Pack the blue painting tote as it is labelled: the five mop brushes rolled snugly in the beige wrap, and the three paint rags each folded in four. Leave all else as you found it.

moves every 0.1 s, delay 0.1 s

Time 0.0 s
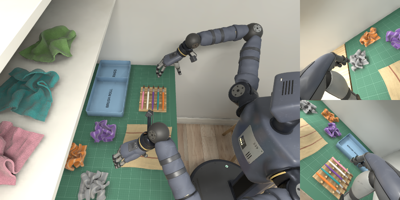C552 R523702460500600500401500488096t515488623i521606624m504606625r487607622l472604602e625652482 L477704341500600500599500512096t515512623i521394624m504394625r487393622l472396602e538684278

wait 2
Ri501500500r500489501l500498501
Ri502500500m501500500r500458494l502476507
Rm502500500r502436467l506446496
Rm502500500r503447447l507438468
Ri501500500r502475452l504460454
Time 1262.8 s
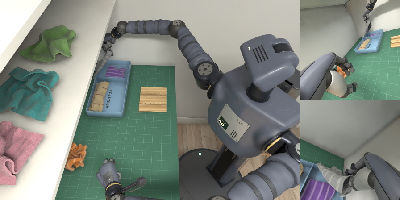C552 R429713525491599506405489530000t514539625i525549625m508551626r490543556l478541551e533656496 L460717334500589546556538426024t514473624i524434625m507434625r490460566l478460559e544661281

R506503499499499497500
hold
hold
hold
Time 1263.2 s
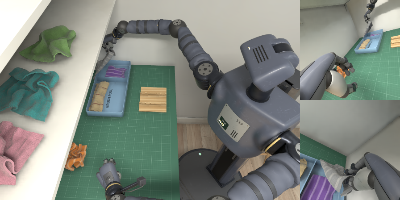C552 R431714525494600505404493529000t514539625i525549625m508551626r490543556l478541551e533656497 L460717334500589546556538426024t514473624i524434625m507434625r490460566l478460559e544661281

hold
hold
hold
R504503500500500498500
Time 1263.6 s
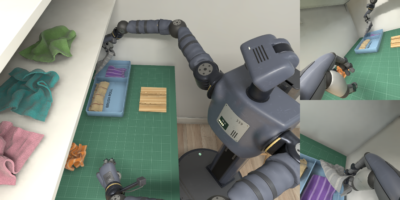C552 R431714525494600505404493529000t514539625i525549625m508551626r490543556l478541551e533656497 L460717334500589546556538426024t514473624i524434625m507434625r490460566l478460559e544661281

R508507500500499497500
R509509500499499497500
R509509500499499497500
R509508500499499497500
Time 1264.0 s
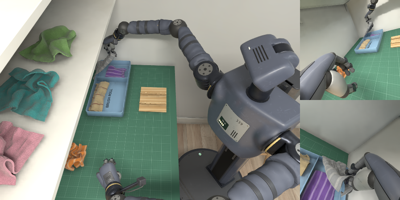C552 R434717525498600504404497528000t514539625i525549625m508551626r490543556l478541551e534656497 L460717334500589546556538426024t514473624i524434625m507434625r490460566l478460559e544661281

R509508500499499497500
R509508500499499497500
R509508500499499497500
R509508499499499497500
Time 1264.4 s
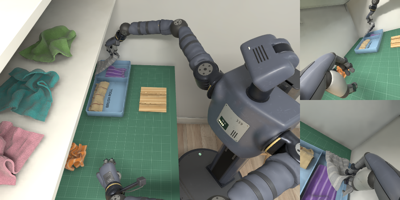C552 R438721525502600503404501526000t514539625i525549625m508551626r490543556l478541551e535656497 L460717334500589546556538426024t514473624i524434625m507434625r490460566l478460559e544661281

R509508499499499497500
R509508499500499497500
R509507499500499497500
R509506500499499497500
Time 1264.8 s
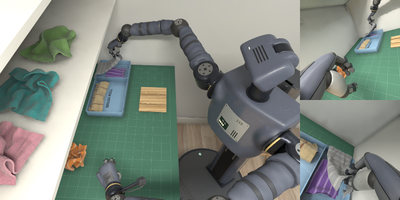C552 R442725525506600502403506525000t514539625i525549625m508551626r490543556l478541551e536656497 L460717334500589546556538426024t514473624i524434625m507434625r490460566l478460559e544661281

R510506500499498497500
R510506500499498497500
R510505500499499497500
R509505499500499497500
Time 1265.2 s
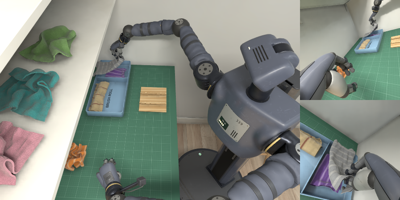C552 R446727525511599501403510522000t514539625i525549625m508551626r490543556l478541551e538655498 L460717334500589546556538426024t514473624i524434625m507434625r490460566l478460559e544661281

R509506499500498497500
R510506499499498497500
R510505500499498498500
R509505500500499498500
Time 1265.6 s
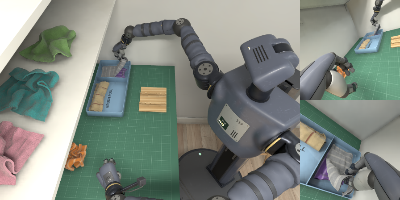C552 R450730524515599500403515520000t514539625i525549625m508551626r490543556l478541551e539655498 L459717334500589546556538426024t514473624i524434625m507434625r490460566l478460559e544661281

R509505500500499497500
hold
hold
R500500500
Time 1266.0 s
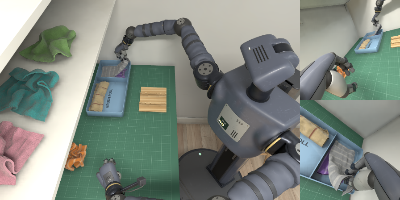C552 R453732524518598500403517519000t514539625i525549625m508551626r490543556l478541551e540655498 L460717334500589546556538426024t514473624i524434625m507434625r490460566l478460559e544661281

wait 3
R504500499499499499500
R508501499499499497500
R511501500500499496500
R510501499500499496500
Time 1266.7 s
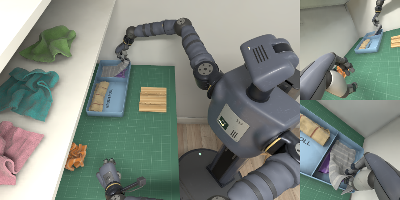C552 R455732524520598500404519518000t514539625i525549625m508551626r490543556l478541551e541655499 L459717334500589546556537426024t514473624i524434625m507434625r490460566l478460559e544661281

R510501499499499496500
R510501500499499495500
R510501500499499495500
R509502499499498496500
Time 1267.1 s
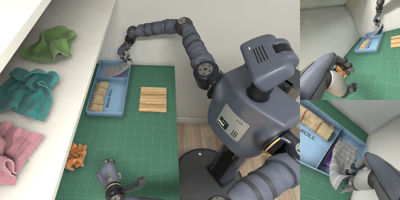C552 R459732524526597499405526516000t514539625i525549625m508551626r490543556l478541551e541654499 L460717334500589546556538426024t514473624i524434625m507434625r490460566l478460559e544661281

R509502500499498496500
R509501500499499495500
R509501499500499495500
R508502499500499495500
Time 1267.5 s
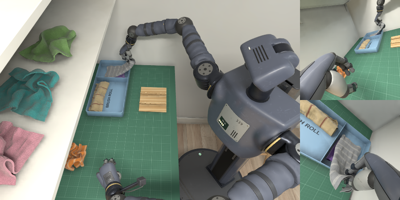C552 R464733524532595498406532513000t514539625i525549625m508551626r490543556l478541551e541654499 L460717334500589546556538426024t514473624i524434625m507434625r490460566l478460559e544661281

R508502500499499495500
R509502499499499494500
R509502499500499494500
R508502500500499495500
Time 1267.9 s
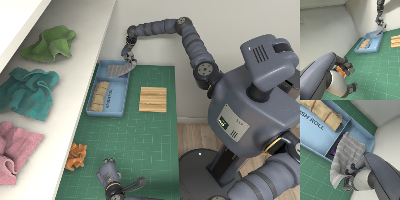C552 R467734524540592498409540512000t514539625i525549625m508552626r490543556l478541551e541653498 L460717334500589546556538426024t514473624i524434625m507434625r490460566l478460559e544661281

hold
hold
hold
hold
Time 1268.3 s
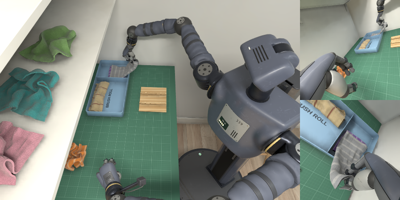C552 R470735524544590499411544511000t514539625i525549625m508552626r490543556l478541551e540653498 L460717334500589546556538426024t514473624i524434625m507434625r490460566l478460559e544661281

hold
R496499500
R492499500
R490499500
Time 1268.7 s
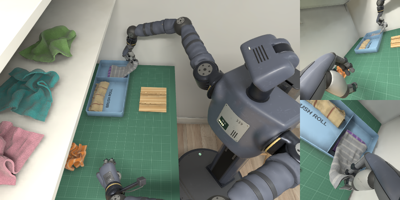C552 R469734524544590499411544511000t514539625i525549625m508552626r490543556l478541551e540654498 L460717334500589546556538426024t514473624i524434625m507434625r490460566l478460559e544661281

R490499500500500499500
R490499500
R490499500
R491499500
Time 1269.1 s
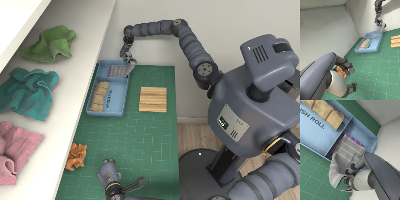C552 R465734524545590498411544511000t514539625i525549625m508552626r490543556l478541551e535656497 L460717334500589546556537426024t514473624i524434625m507434625r490460566l478460559e544661281

R491500500500500499500
R490500501
R490500501
R490501500
